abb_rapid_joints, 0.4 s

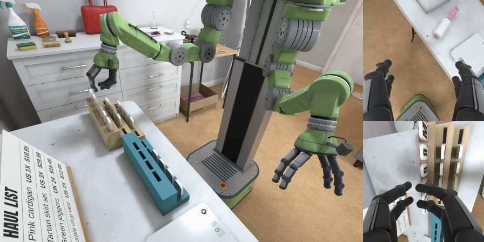R joints 8 20 61 43 49 -132 -133, 663 -271 217, 33 -2 -94, -94 9 -33, 9, tips 18 -31 147, 18 -7 134, -18 -7 134, -18 -31 147. L joints 41 -26 75 83 134 129 -128, 421 489 187, 37 31 -88, 74 -67 8, 126, tips 18 74 147, 18 -74 147, -18 -74 147, -18 74 147. Torso joints 621. Base. Camera 895 496 611, -54 -59 -60, -77 64 6
T_ROB_R: MoveAbsJ [7.7,19.8,60.6,43.2,49.4,-131.8,-133.4], vmax, fine, tool0;
T_ROB_R: g_MoveTo 8.5;
T_ROB_R: Set_thumb [18.4,-31.5,146.7];
T_ROB_R: Set_index [18.4,-7.0,134.0];
T_ROB_R: Set_middle [-18.4,-7.0,133.9];
T_ROB_R: Set_ring [-18.4,-31.0,146.7];
T_ROB_L: MoveAbsJ [41.0,-26.5,75.2,82.9,134.0,129.3,-128.2], vmax, fine, tool0;
T_ROB_L: g_MoveTo 126.1;
T_ROB_L: Set_thumb [18.4,74.0,146.6];
T_ROB_L: Set_index [18.4,-74.1,146.5];
T_ROB_L: Set_middle [-18.4,-74.1,146.5];
T_ROB_L: Set_ring [-18.4,74.1,146.5];
Set_torso [621.4];
Set_base [0.0,0.0,0.0];

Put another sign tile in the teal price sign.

T_ROB_R: MoveAbsJ [11.0,22.4,57.6,42.5,49.1,-129.8,-137.6], vmax, fine, tool0;
T_ROB_R: g_MoveTo 8.4;
T_ROB_R: Set_thumb [18.4,-31.9,146.4];
T_ROB_R: Set_index [18.4,-7.1,134.1];
T_ROB_R: Set_middle [-18.4,-7.2,133.9];
Set_base [0.0,0.1,0.0];
